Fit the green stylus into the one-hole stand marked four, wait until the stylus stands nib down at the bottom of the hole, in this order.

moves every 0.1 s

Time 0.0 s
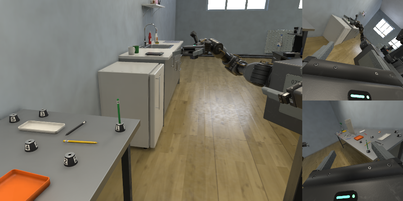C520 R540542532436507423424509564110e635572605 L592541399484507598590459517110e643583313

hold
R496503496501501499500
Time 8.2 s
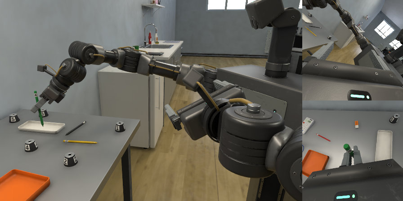C520 R386581444427567488482498598009e476544500 L523541366484507598590459518110e575583280

R472499487499498502500
R472514487
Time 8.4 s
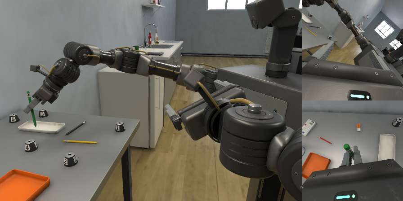C520 R380581441426566486481499598009e474544495 L523541366484507598590459518110e575583280

R478523490499499502500
R487524494
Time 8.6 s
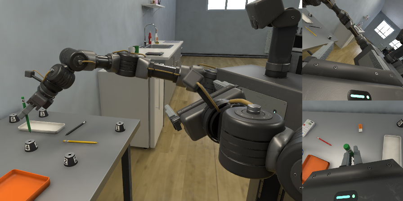C520 R376587439426565486480499598009e473547491 L523541366484507598590459518110e575583280

R494518498
R498510499500499501500
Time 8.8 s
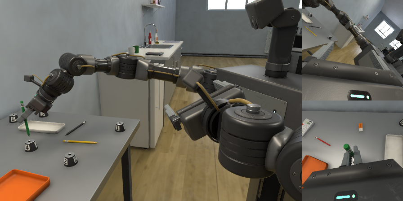C520 R375589439425565485480499598009e473549491 L523541366484507598590459518110e575583280

hold
hold
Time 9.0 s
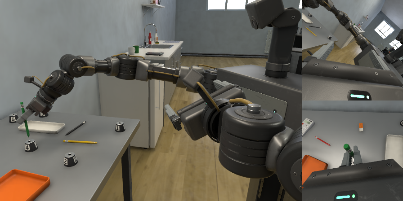C520 R375590439425565485479499598009e473550491 L523541366484507598590459517110e575583280

hold
R501501500
R501502500
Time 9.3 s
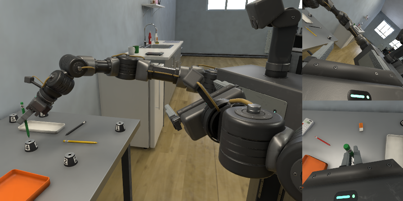C520 R375591439425565485479499598009e473550491 L523541366484507598590459517110e575583280

R500504500
R499505500
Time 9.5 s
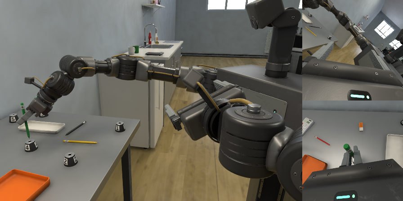C520 R375592439425565485479499598009e473550491 L523541366484507598590459517110e575583280

R500506500
R500505500
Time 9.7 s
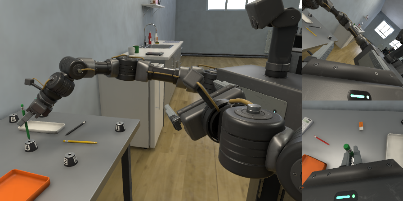C520 R375593439425565485479499598009e472551491 L523541366484507598590459517110e575583280

R500505500
R500506500
